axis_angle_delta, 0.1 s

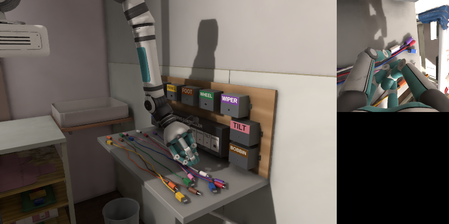R 564 -218 48, 23 -62 -75, -89 -44 9, 18, tips 0 -20 147, -20 6 99, 9 13 147, -9 11 147, 9 3 130. Base. Camera 85 -833 415, 51 83 -24, 85 -53 -2

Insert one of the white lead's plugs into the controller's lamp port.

position: 0.3 -0.7 -0.2; rotation: -0.06 0.21 -0.98 2.6; gripper: 1.8; thumb: 0.0 0.1 -0.1; index: 0.0 0.0 0.0; middle: 0.0 0.0 0.0; ring: 0.0 0.0 0.0; little: 0.0 0.0 0.0
base: 0.0 0.0 0.0
